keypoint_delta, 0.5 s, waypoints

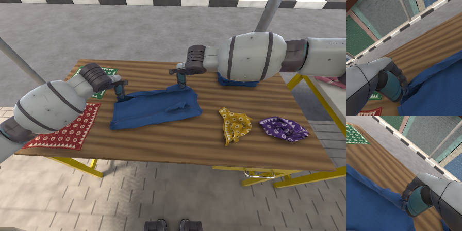R 47 527 559, 0 100 -1, -19 1 98, 0, tips 23 53 150, 30 73 154, 6 67 153. L -290 564 517, -1 100 0, 18 0 -98, 0, tips 23 -51 151, 30 -70 154, 6 -67 153. Base. Head 0 56. Camera 1406, 0 83 56, 100 0 0

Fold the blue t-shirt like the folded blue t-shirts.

R506529464501499499501499499t501517493i499484494m500496498 L502505491t502480492i499517493m500505498 B500500500
